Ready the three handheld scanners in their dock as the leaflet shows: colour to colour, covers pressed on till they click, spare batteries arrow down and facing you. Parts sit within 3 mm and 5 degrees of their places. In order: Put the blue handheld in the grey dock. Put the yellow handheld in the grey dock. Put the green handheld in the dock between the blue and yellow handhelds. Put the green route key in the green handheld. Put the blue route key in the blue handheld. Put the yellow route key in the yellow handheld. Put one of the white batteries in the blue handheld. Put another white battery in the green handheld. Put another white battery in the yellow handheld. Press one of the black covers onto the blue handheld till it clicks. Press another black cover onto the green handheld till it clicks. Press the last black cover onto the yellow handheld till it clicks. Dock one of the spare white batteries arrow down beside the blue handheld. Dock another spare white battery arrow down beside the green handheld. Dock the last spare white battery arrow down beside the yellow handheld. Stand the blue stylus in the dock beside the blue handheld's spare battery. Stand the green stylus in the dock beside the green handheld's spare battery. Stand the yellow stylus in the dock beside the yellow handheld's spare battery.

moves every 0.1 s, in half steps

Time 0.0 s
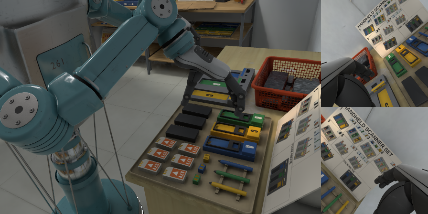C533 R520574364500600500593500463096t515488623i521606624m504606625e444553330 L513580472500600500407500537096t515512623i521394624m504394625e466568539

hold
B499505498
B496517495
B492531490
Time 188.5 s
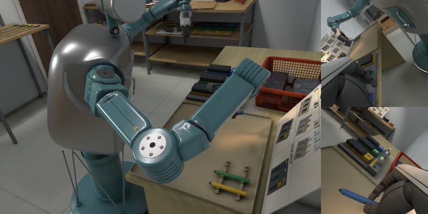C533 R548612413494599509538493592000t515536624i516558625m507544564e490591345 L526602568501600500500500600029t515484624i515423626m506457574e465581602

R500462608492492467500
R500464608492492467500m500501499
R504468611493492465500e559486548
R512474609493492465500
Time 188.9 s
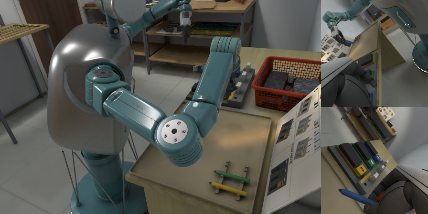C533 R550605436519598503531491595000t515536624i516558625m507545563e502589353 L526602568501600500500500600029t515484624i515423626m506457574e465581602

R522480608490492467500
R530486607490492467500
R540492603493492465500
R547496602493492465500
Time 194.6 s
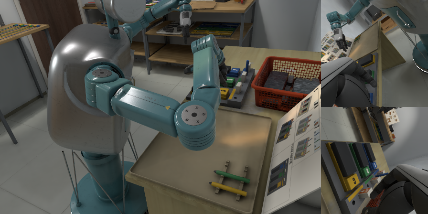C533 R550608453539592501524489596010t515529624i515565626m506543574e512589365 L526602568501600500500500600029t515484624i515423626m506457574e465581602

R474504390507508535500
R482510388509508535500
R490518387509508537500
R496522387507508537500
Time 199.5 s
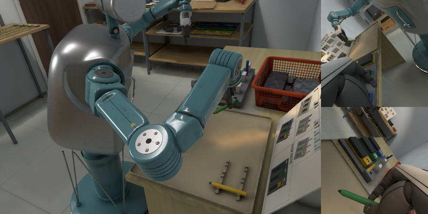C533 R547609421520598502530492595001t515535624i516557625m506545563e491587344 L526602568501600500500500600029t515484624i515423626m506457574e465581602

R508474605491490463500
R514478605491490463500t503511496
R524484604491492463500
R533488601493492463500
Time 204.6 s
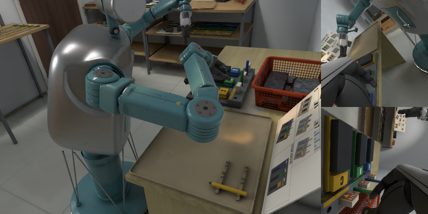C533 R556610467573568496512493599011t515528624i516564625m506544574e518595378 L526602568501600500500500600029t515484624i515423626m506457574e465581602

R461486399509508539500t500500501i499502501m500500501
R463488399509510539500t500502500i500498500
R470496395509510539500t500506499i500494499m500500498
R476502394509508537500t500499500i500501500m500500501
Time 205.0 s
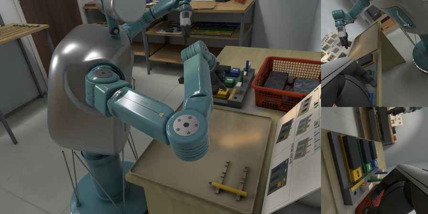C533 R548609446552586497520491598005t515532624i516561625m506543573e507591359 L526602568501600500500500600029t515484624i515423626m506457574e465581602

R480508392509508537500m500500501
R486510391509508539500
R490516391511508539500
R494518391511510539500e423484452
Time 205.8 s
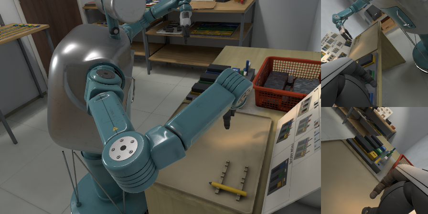C533 R541617400501600509536491593011t515528624i516565625m506544575e477587337 L526602568501600500500500600029t515484624i515423626m506457574e465581602

R496524391509508537500
R496524391507508537500
R494524391507508539500
R494526393507508539500
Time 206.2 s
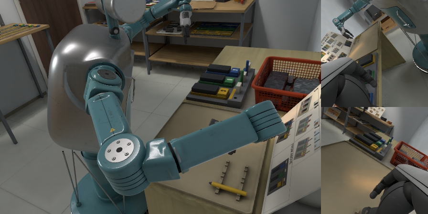C533 R540621380478596516542495590011t515528624i516565625m506544575e474587337 L526602568501600500500500600029t515484624i515423626m506457574e465581602

R494530395507508535500
R493536399506506531500e531510512
R492538417503504520500e527504510
R492534441e512508507
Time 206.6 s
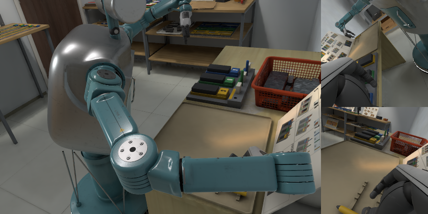C533 R537628358459588523548499588011t515528624i516565625m506544575e479589339 L526602568501600500500500600029t515484624i515423626m506457574e466581602

R494522471e506506502
hold
hold
R500500500
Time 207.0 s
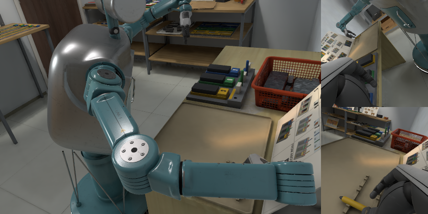C533 R536630356459588522547500588011t515528624i516565625m506544575e480590339 L526602568501600500500500600029t515484624i515423626m506457574e465581602

hold
R500508500
R500520500
R500530500
R500530500t500503500i500498500
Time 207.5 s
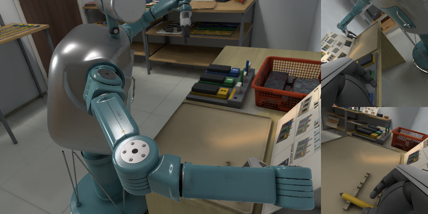C533 R536634356459588522547500588011t515528624i516565625m506544575e480591339 L526602568501600500500500600029t515484624i515423626m506457574e465581602

R500522500t500505500i500495500
R500512500t500505500
Rt500504500i500495500
R502502500t500504500i501495500
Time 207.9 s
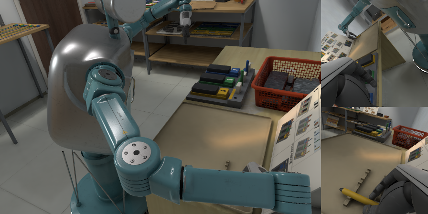C533 R536637356459588522547500588003t515533624i516560625m506544575e480592339 L526602568501600500500500600029t515484624i515423626m506457574e465581602

Rt500504500i501495500
R500500500t499500500i500499500
Rt500504498i500495498m500500499
Rt501509497i501491497m500500497
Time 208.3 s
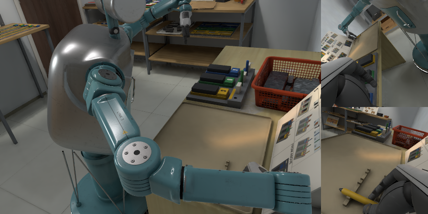C533 R537637356459588522547500588002t515534624i516558626m506544574e480592339 L526602568501600500500500600029t515484624i515423626m506457574e465581602

Rt501512496i502489496
Rm500500497
R500496500i502489496m500500497
R500474500m500500497
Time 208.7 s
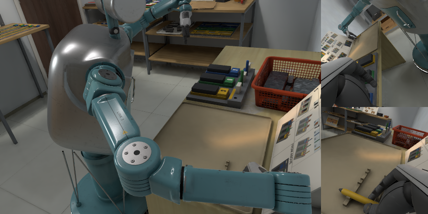C533 R536637356459588522547500588000t516536624i516557625m506544571e480592339 L526602568501600500500500600029t515484624i515423626m506457574e465581602

R500450504500498498500m500500497
R502438528497496490500m500500497
R506440557493496481500
R508450577492494473500m500500497
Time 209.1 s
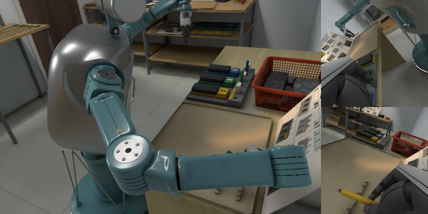C533 R537625362465592519545499589000t515535624i516557625m506544567e477588338 L526602568501600500500500600029t515484624i515423626m506457574e465581602

R508466587492492467500
R507474593493492465500m500500497
R507476593493492463500
R509476593493492463500
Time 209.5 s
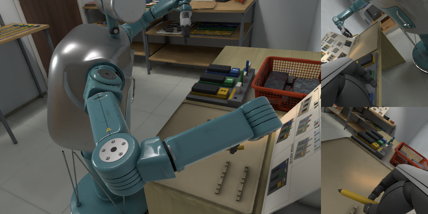C533 R540619380488599511539495592000t515536624i516557625m506544564e472586336 L526602568501600500500500600029t515484624i515423626m506457574e465581602

R509476593493492463500m500501499
R509474593493492463500e510492503
R509476593491492463500
R507476593491492463500
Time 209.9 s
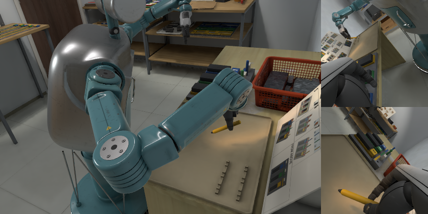C533 R543614400514599503532492594001t515536624i516557625m506545563e474585336 L526602568501600500500500600029t515484624i515423626m506457574e465581602

R507478593493492463500
R509478593493492463500
R509476593491490463500
R509476591491490463500
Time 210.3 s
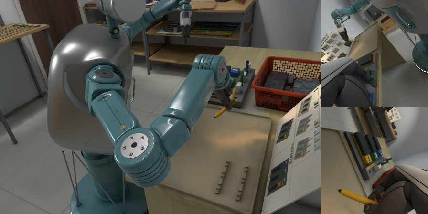C533 R546609419540592498524492597001t515536624i516557625m506545563e484587341 L526602568501600500500500600029t515484624i515423626m506457574e465581602

R509478591493492463500
R511482591493492463500e571506549
R515484589491492463500
R524488588491492463500t502511497
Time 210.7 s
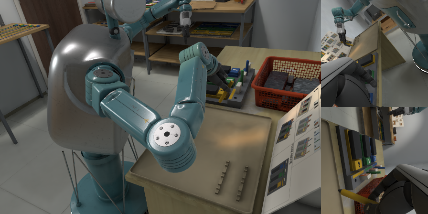C533 R549605436560580496517493598001t515536624i516557625m506545563e499589351 L526602568501600500500500600029t515484624i515423626m506457574e466581602

R532492585491492463500
R542498581491492463500
R548504578491492463500
R547524570490492467500
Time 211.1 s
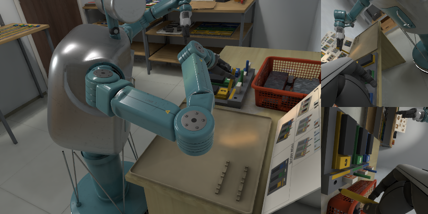C533 R557602454579561495509496599001t516536624i516557625m506545563e512593366 L526602568501600500500500600029t515484624i515423626m506457574e466581602

R542544559492494473500
R526558534497496486500
R511558513498498494500
R502538500
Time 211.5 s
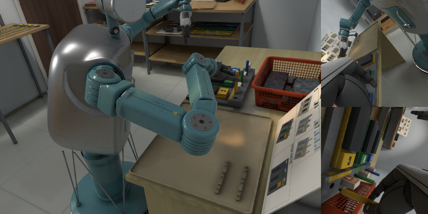C533 R564612465588548496505499600001t516536624i516557625m506545563e514602373 L526602568501600500500500600029t515484624i515423626m506457574e466581602

R500516498
hold
hold
hold
hold
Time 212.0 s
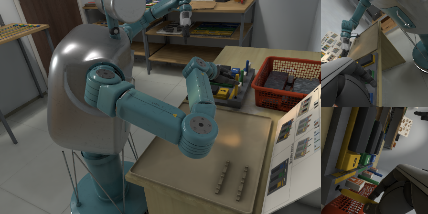C533 R564614465588547496505500600001t516536624i516557625m506545563e514603373 L526602568501600500500500600029t515484624i515423626m506457574e465581602

R500502500504500500500
R500504500506500500500
R500512500e494504494
R500518500
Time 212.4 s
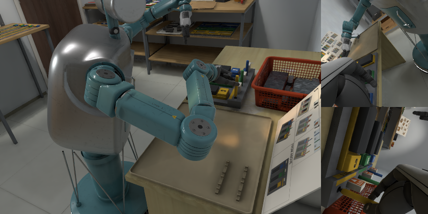C533 R564616465588548497505497600001t516536624i516557625m506545563e513604372 L526602568501600500500500600029t515484624i515423626m506457574e465581602

R500524500
R500528500
R500526500
R500518500
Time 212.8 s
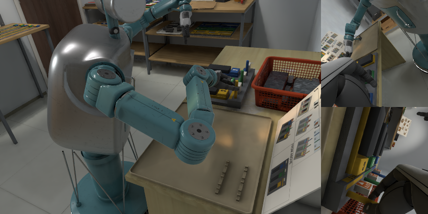C533 R564621465588548497505497600001t516536624i516557625m506545563e511607372 L526602568501600500500500600029t515484624i515423626m506457574e465581602

R500508500
hold
hold
R500502500t502508497i501492497
Rt500503499i500497499
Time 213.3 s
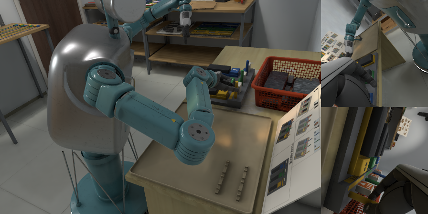C533 R564622465588548497505497600001t516536624i516557625m506545563e511608372 L526602568501600500500500600029t515484624i515423626m506457574e465581602

Rt500499500i500501500
Rt500499500i500501500
Rt500498500i500502500
Rt500498500i500502500
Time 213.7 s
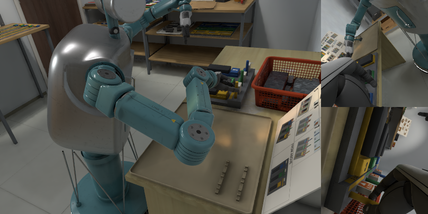C533 R564622465588548497505497600003t516534624i516560626m506545563e511608372 L526602568501600500500500600029t515484624i515423626m506457574e465581602

Rt500494500i500506500m500500502
Rt500492500i499509500m500501504
R498498500i499507500m500499507
R492494499m500499504
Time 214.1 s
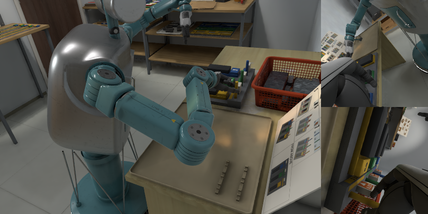C533 R564622465588548497505497600015t516526624i515568626m507544568e511608372 L526602568501600500500500600029t515484624i515423626m506457574e465581602

R480482501m500498505
R466468501m500499504
R452450502
R444432502m500500502
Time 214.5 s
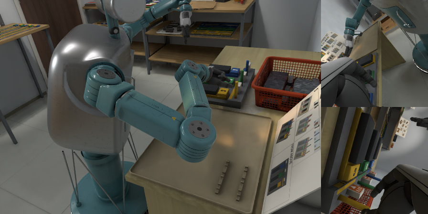C533 R556614465588548497505497600015t516525624i515569626m507543573e512605372 L526602568501600500500500600029t515484624i515423626m506457574e465581602

R452418502m500501502
R464412501e525442514
R476424500500500500500e521444514
R482442501
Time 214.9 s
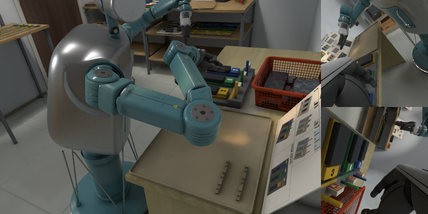C533 R548597465588547497505497600016t516525624i515569626m507544574e517595375 L526602568501600500500500600029t515484624i515423626m506457574e465581602

R492470501
hold
hold
hold
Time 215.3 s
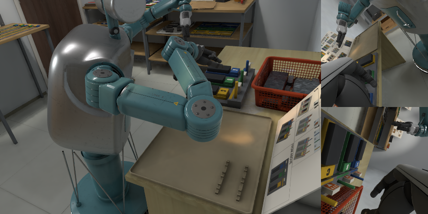C533 R548594465588547497505497600016t516525624i515569626m507544574e518592376 L526602568501600500500500600029t515484624i515423626m506457574e465581602

R500500500
hold
hold
hold
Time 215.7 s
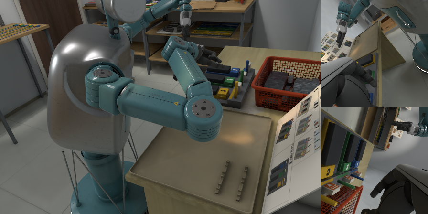C533 R548594465588547497505497600016t516525624i515569626m507544574e518592376 L526602568501600500500500600029t515484624i515423626m506457574e465581602

hold
hold
hold
hold
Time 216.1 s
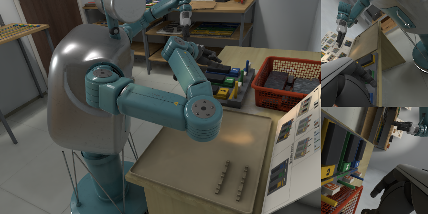C533 R548594465588547497505497600016t516525624i515569626m507544574e518592376 L526602568501600500500500600029t515484624i515423626m506457574e465581602

done
